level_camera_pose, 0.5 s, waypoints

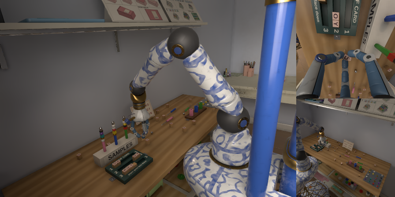R -70 458 795, -1 100 1, -39 -1 92, 14, tips 0 -13 145, 14 6 146, -15 7 146. Base. Camera 546, -3 32 95, 100 9 0
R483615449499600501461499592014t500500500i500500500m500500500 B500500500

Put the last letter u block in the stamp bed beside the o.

R471616426500600501547499588000t500504498i488497495m511497495
